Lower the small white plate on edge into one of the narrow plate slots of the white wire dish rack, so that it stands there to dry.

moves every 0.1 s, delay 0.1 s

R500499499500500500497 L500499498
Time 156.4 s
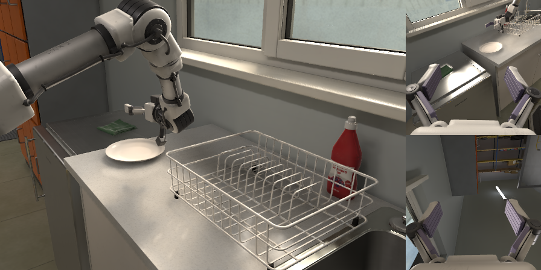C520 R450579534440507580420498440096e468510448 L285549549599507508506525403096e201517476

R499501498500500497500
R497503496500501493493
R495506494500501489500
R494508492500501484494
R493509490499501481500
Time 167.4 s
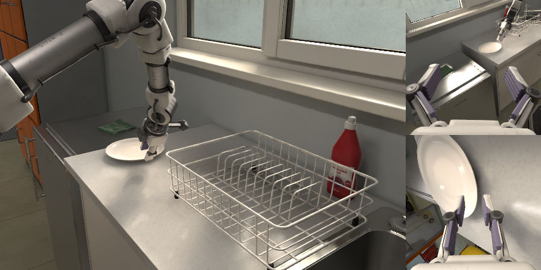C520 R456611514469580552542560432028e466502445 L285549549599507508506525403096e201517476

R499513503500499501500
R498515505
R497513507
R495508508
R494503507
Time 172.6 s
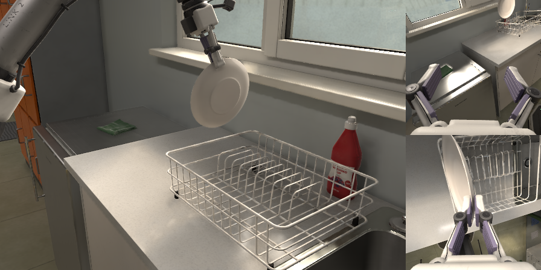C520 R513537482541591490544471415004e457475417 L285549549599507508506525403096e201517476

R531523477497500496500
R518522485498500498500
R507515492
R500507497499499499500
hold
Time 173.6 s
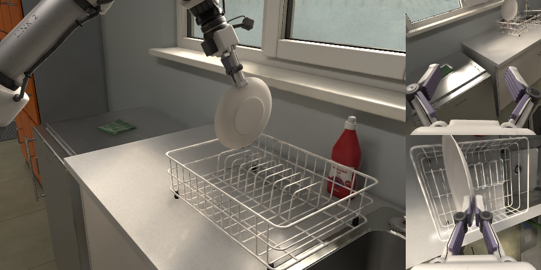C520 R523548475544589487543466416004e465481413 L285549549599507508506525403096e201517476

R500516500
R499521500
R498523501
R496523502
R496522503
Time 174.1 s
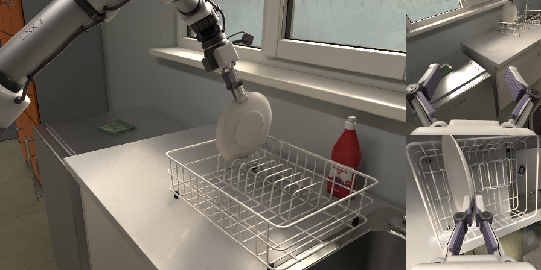C520 R523559476545588487543466416004e468485415 L285549549599507508506525403096e201517476

R497522502
R497520500
R497517499
R498511499
R499506499
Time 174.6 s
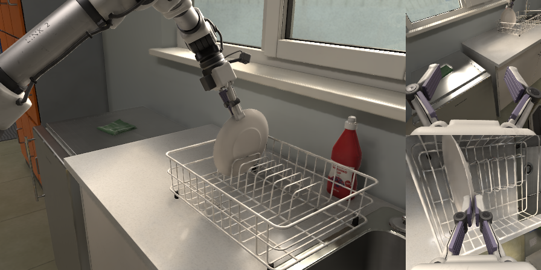C520 R522570477545589487543466416004e470488418 L285549549599507508506525403096e201517476

R499502499
hold
hold
hold
R500499499
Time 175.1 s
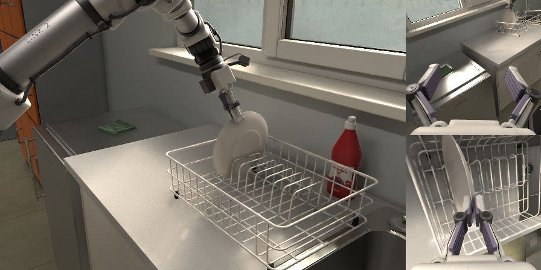C520 R522571477545588487543466416004e470489418 L285549549599507508506525403096e202517476

hold
hold
hold
R500500499500500500528
hold
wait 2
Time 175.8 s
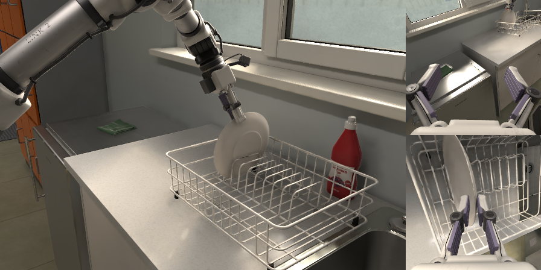C520 R522571478545588487543466416033e470489419 L285549549599507508506525403096e202517476

R499499498501500500504
R496494499
R493487500500500500504
R488477502
R483468504
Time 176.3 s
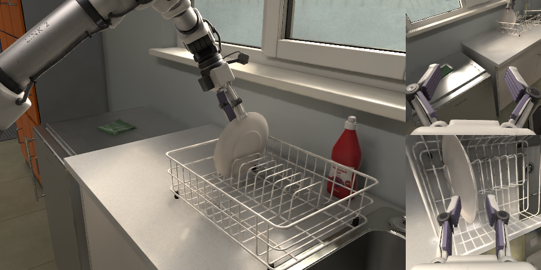C520 R520567478545589487543466416042e468486418 L285549549599507508506525403096e202517476

R481463504
R482464504
R486471503
R490479502500500501503
R495489500
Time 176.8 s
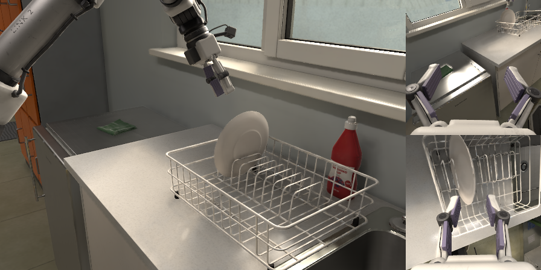C520 R511550480545588487543466416042e459477417 L285549549599507508506525403096e202517476

hold
hold
hold
hold
hold
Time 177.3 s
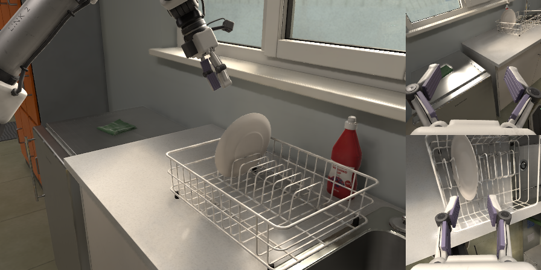C520 R511549481544589487543467416045e459477417 L285549549599507508506525403096e202517476

hold
hold
hold
hold
hold
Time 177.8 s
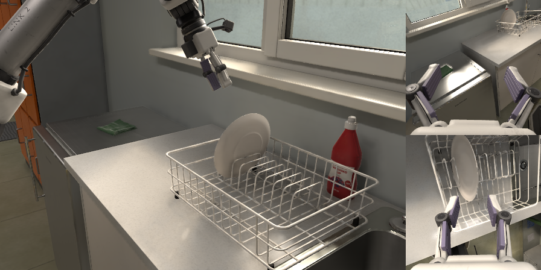C520 R511549481544589487543466416045e459477417 L285549549599507508506525403096e202517476

hold
hold
hold
hold
hold
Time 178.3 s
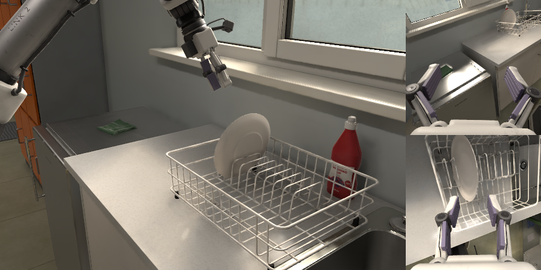C520 R511549481544589487543466416045e459477417 L285549549599507508506525403096e202517476

done
